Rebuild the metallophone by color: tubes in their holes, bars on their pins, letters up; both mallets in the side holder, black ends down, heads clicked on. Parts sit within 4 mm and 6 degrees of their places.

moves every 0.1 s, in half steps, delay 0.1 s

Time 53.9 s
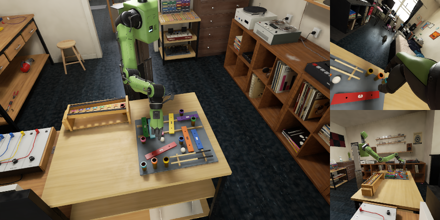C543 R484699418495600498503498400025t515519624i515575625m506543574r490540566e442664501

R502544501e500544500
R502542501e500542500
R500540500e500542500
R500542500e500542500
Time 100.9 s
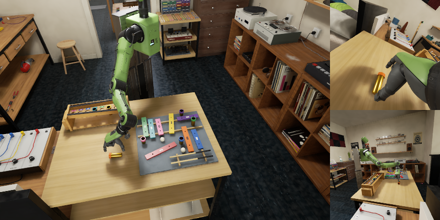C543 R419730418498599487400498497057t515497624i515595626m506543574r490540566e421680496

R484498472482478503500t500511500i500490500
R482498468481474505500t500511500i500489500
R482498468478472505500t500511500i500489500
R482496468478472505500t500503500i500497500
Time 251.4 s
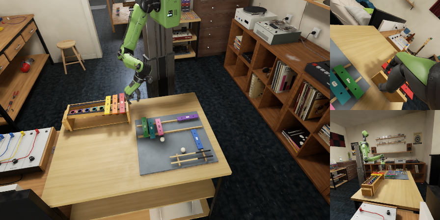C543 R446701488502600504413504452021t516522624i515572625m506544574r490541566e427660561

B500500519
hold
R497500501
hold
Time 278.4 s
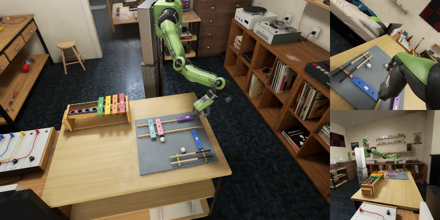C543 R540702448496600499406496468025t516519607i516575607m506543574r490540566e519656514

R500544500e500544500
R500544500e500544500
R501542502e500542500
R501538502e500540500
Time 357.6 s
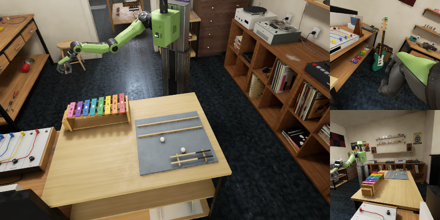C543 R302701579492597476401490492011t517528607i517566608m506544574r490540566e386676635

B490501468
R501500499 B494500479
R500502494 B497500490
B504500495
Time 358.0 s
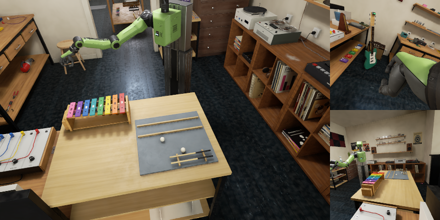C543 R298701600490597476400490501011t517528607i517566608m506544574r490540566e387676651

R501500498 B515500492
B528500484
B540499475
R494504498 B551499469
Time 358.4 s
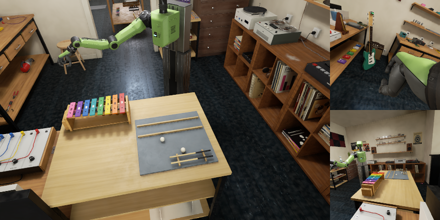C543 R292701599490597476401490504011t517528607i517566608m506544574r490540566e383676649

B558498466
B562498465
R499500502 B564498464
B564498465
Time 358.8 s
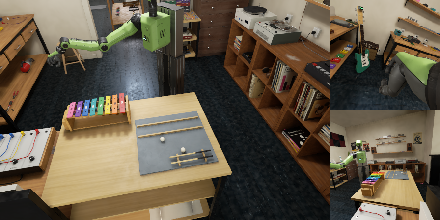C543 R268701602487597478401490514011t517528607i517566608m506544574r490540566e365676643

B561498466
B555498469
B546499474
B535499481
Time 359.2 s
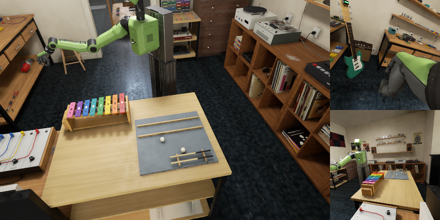C543 R245701607485597479403491524011t517528607i517566608m506544574r490540566e345676638

R506496501 B523500488
R504496500 B511500494
B502500502
B500500508
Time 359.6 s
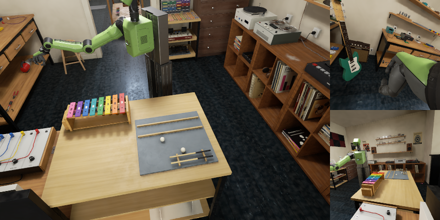C543 R238701609485597480404491527011t517528607i517566608m506544574r490540566e337676636

B501500516
B502500523
R500504496 B502500530
R502500496 B502500536
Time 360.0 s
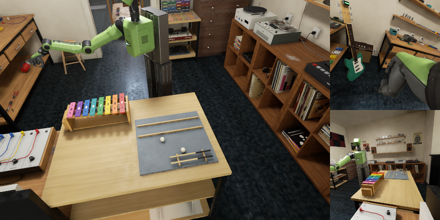C543 R238701598486597479403490522011t517528607i517566608m506544574r490540566e336676632

B503500542
B504500547
B504500552
R499502497 B504500557
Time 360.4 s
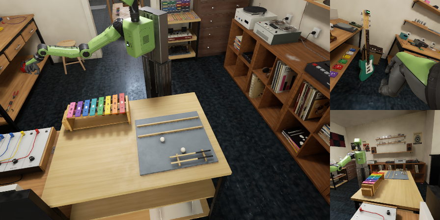C543 R243701569489597477401490509011t517528607i517566608m506544574r490540566e335676616

B504500563
B505500567
R501498499 B505500571
R501500499500500500500 B505500575
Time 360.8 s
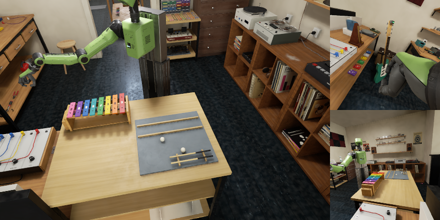C543 R255701529493597475401491490011t517528607i517566608m506544574r490540566e337676594

B505500578
R502498499 B506500580
R502498499 B506500582
B506500584
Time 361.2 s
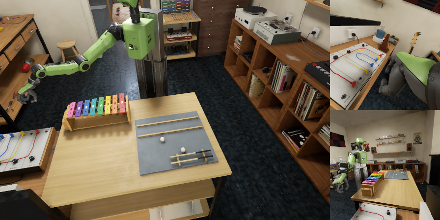C543 R281701483500597474406491467011t517528607i517566608m506544574r490540566e345676566

B506500586
B507500586
B507500586
B506500586
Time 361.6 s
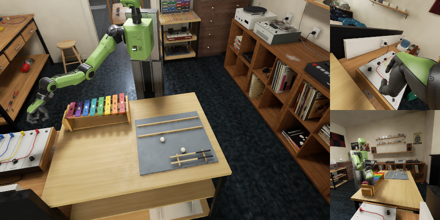C543 R319701443506597475418491444011t517528607i517566608m506544574r490540566e360676539

B506500585
B506500583
B506500580
B505500578
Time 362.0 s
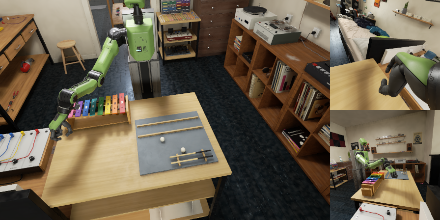C543 R366701414512597477434491425011t517528607i517566608m506544574r490540566e382676517

B505500574
B505500570
B505500566
B505500562
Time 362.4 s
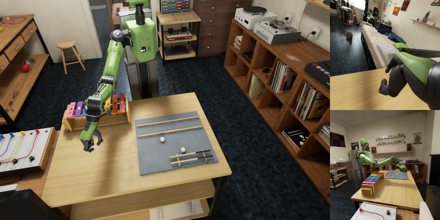C543 R412701399517597480452491413011t517528607i517566608m506544574r490540566e405676502

R500500500 B505500556
B504500550
R498498499 B503500544
B503500538
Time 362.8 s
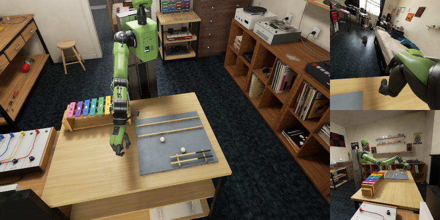C543 R448701394520597483467491406011t517528607i517566608m506544574r490540566e425676495

B503500532
R500500500 B502500526
B501500519
R497500501 B501500512
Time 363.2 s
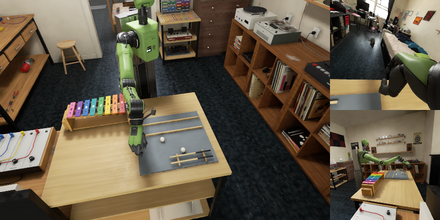C543 R467701393521597485475491404011t517528607i517566608m506544574r490540566e437676492

B501500506
hold
R500500500
hold
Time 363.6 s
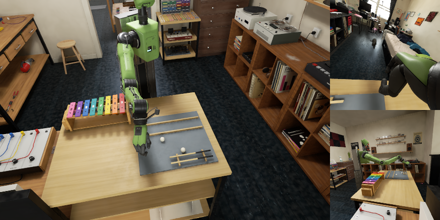C543 R471701394521597486477491403011t517528607i517566608m506544574r490540566e440676492

hold
R521518507497494501500
R545536514496488500500
R563552521494484499500
R573560524492480498500
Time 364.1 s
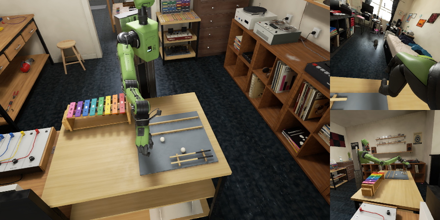C543 R475705395522596485481489402011t517528606i517566608m506544574r490540566e441679493

R575566530491478500500
R573564533491478500500
R574564536492478498500
R575564538490478497500
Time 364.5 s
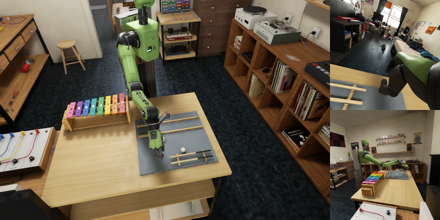C543 R490718401524595482496483402011t517528606i517566608m506544574r490540566e446687499

R573562542490478497500
R570558543490480497500
R559550539492484498500
R544540532494488499500
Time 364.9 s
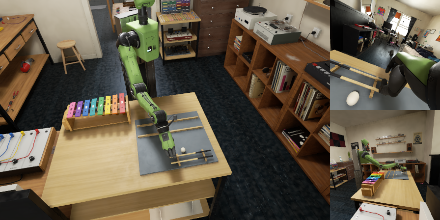C543 R506731410529594480512476404011t517528606i517566608m506544574r490540566e451694506

R525520517496492498500
hold
R502500501
hold
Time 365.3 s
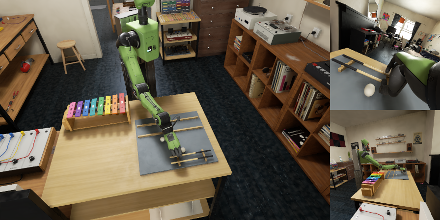C543 R512737414531593479517473405011t517528606i517566608m506544574r490540566e453697509

R500502500
R500512500
R500522500
R500526500503500499500
R500524500
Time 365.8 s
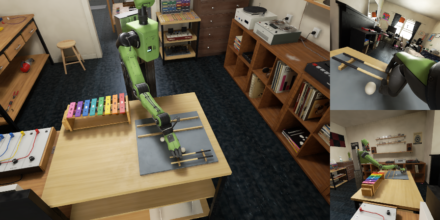C543 R512739414531593479517473405011t517528607i517566608m506544574r490540566e453696509

R498514499500500500500
hold
R497500501
hold
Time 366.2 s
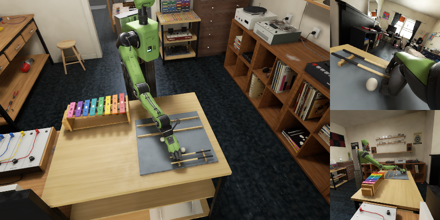C543 R512743414531593480517474405011t517528606i517566608m506544574r490540566e454696509

hold
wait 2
R501500498
hold
hold
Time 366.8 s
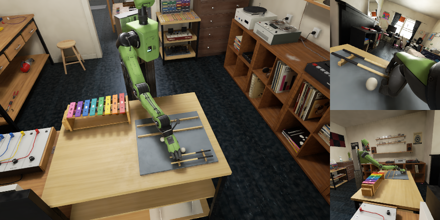C543 R512743414531593480517474405011t517528607i517566608m506544574r490540566e454696509

R502500501
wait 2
Rt500505500i500495500
hold
Ri501495500
Rt500502500i501495500
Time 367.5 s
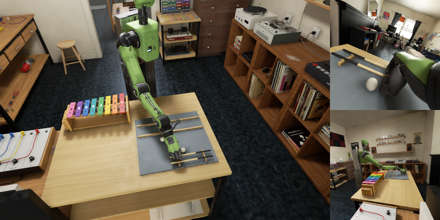C543 R512743414531593480517474405006t517532607i518562608m506544574r490540566e454696509

Ri501495500
Rt500501500i500495500
Rt500502500i500495500
Rt500503500i500495500
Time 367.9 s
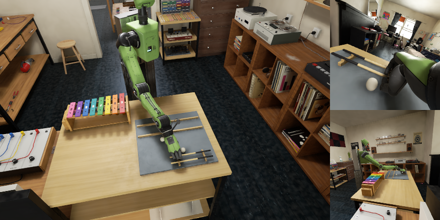C543 R512743414531593480517474405001t517534607i519557608m506544574r490540566e454696509

Rt500504500i501495500
Rt501503498i501496498
Rt502511493i503489492m500500497r500500498
Rt503519487i504482485r500500497
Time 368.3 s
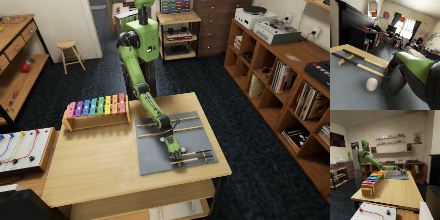C543 R512743414531593480517474405000t518536607i519553609m507544574r490540566e454696509

R502492501t503521485i505480484m500500497
R500476500t503522485i505479483m500500497r500500497
R487466491496500503500m500500497r500500497
R464464475489500508500m500500497
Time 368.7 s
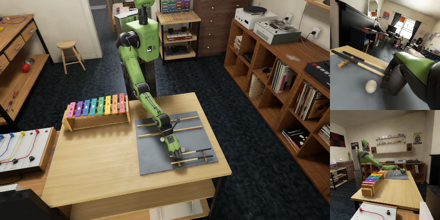C543 R512739413531593480517473405000t518537606i519553608m507544570r490540562e454696509

R442472459485498512500m500500497r500500497
R427484449480498517500
R419488443478500516500m500500497r500501497
R419482443477500515500
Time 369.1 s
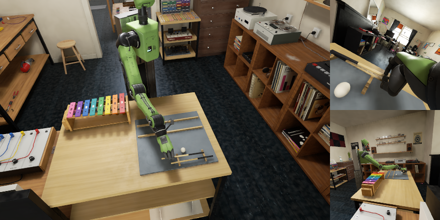C543 R498734404522592468521464409000t518537606i519553608m507544567r490540559e448695506

R419474443475500514500m500500497r500501498
R418468444476502512500
R420462445476502512500t502521486m500501498r500501499
R423458449476502512500
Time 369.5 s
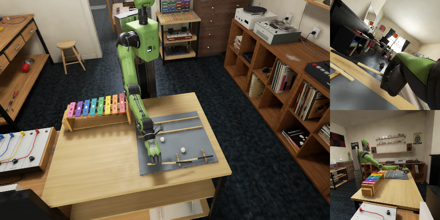C543 R481728391513587452525450417000t518537606i519553608m507544564r490542557e440693502

R421454453476502512500
R418454458475502510500
R415450463473502509500
R416450470472502510500
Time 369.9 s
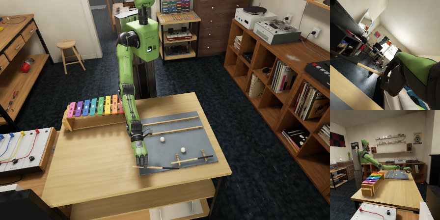C543 R464718380505577436528438427000t518538606i519553608m507545563r490542556e433689498

R417446478472500510500
R419442483472500510500
R419438487471500512500
R420434493471498512500
